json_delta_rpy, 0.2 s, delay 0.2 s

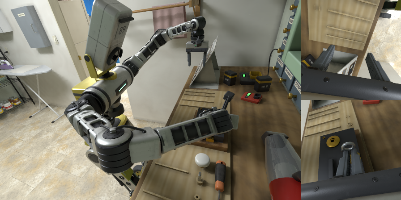R 550 -32 114, 10 81 -58, 99 -12 0, 5. L 434 310 220, 0 0 -100, -100 9 0, 70. Base. Camera 491 -573 539, -33 79 -52, 94 31 -14

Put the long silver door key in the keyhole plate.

{"right": {"position": {"x": 0.0, "y": -0.2, "z": -4.7}, "grip": 0.00}}
